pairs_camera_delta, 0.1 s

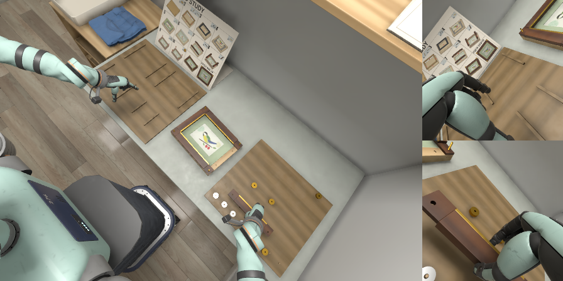R 150 272 758, -8 35 93, 71 -63 30, 16, tips 13 18 104, 12 58 105, 5 37 56. L -344 -188 802, -8 35 93, -79 54 -27, 60, tips 13 10 103, 13 -89 104, 5 -36 62. Base. Camera 871, 8 -35 -93

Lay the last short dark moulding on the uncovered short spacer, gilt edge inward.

R: position x=+0 y=-1 z=+0 rotation rx=+0.0 ry=-0.3 rz=-0.5 grip=-14 thumb thumb_x=+1 thumb_y=+13 thumb_z=-3 index index_x=+2 index_y=-13 index_z=-3 middle middle_x=+0 middle_y=+0 middle_z=-1 | L: position x=+0 y=+0 z=+0 grip=+1 thumb thumb_x=+1 thumb_y=+0 thumb_z=+0 index index_x=+0 index_y=+0 index_z=+0 middle middle_x=+0 middle_y=+0 middle_z=+0
